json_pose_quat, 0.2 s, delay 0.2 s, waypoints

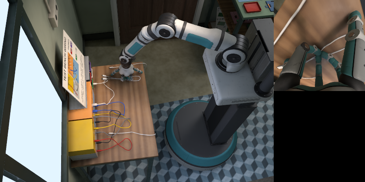R 597 -232 783, 1 0 -100, 3 100 0, 0, tips 0 -5 134, 104 -34 137, 5 6 135, -6 4 132, -102 -33 138. Base. Camera 628 781 2360, -5 -49 -87, -99 11 0
{"arm": {"position": [0.597, -0.232, 0.783], "rotation": [0.003, 0.014, 1.000, 0.000], "gripper": 0.000, "thumb": [0.000, -0.005, 0.134], "index": [0.104, -0.034, 0.137], "middle": [0.005, 0.006, 0.135], "ring": [-0.006, 0.004, 0.132], "little": [-0.102, -0.033, 0.138]}, "base": [0.000, 0.000, 0.000]}

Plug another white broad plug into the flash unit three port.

{"arm": {"position": [0.596, -0.231, 0.780], "rotation": [-0.001, 0.010, 1.000, -0.002], "gripper": 0.001, "thumb": [0.000, 0.008, 0.121], "index": [0.098, -0.032, 0.141], "middle": [-0.005, -0.007, 0.123], "ring": [0.002, -0.003, 0.123], "little": [-0.095, -0.031, 0.141]}, "base": [0.000, 0.000, -0.001]}
